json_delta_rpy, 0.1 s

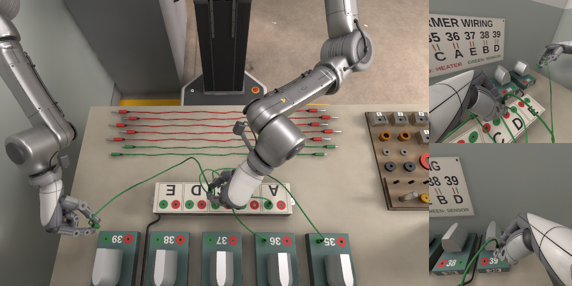R 809 -323 157, 18 55 -82, 95 -32 -1, 0, tips 17 39 135, 17 60 136, 7 49 68, -11 46 61. L 721 -26 164, -16 -55 -82, -96 27 0, 0, tips 17 -41 134, 17 -62 136, 7 -49 67, -11 -46 60. Base. Camera 888 8 844, -40 -4 -92, -1 100 -4

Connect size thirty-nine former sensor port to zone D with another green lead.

{"right": {"position": {"x": 5.7, "y": -2.7, "z": -12.2}, "thumb": {"thumb_x": -0.9, "thumb_y": 0.3, "thumb_z": -0.1}}, "left": {"position": {"x": 4.3, "y": -18.5, "z": -3.3}, "rotation": {"roll": -0.4, "pitch": -0.2, "yaw": -1.2}}}
